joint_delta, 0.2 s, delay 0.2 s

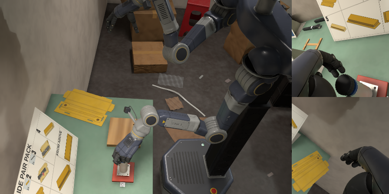R joints -34 75 27 91 -41 -115 -17, 541 -116 519, 0 0 -100, 100 0 0, 96, tips 15 -12 123, 21 106 124, 4 106 125, -13 107 122, -28 104 102. L joints 13 18 -13 88 -19 -76 39, 538 288 160, 0 -1 -100, -77 -63 0, 45, tips 15 -17 124, 24 -77 125, 6 -77 125, -10 -41 66, -22 -40 59. Torso joints 739. Base. Camera 546 842 1173, -9 -66 -75, -100 6 7

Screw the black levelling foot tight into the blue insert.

R500500500500500500500500 L391636522314369261968500t500500500i500500500m500500501r500500500l500500500 B500500500
